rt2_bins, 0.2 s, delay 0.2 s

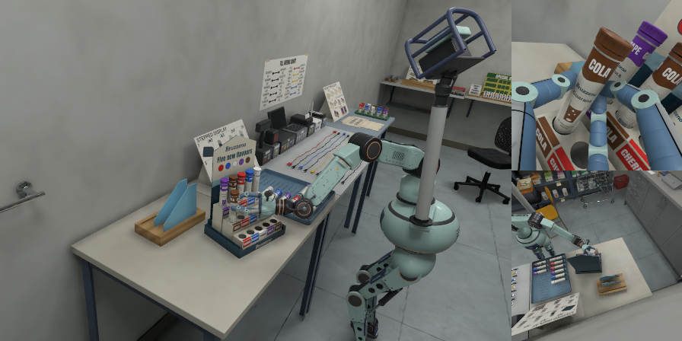R 516 670 164, 86 51 -2, 51 -86 -2, 17, tips 0 -31 148, 8 6 147, -7 7 148. Base. Camera -80 1707 853, 41 -81 -41, -86 -49 11

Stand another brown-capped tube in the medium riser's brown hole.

0 128 129 126 128 128 128 250 128 128 128 128 128 128 128 128 128 128 128 128
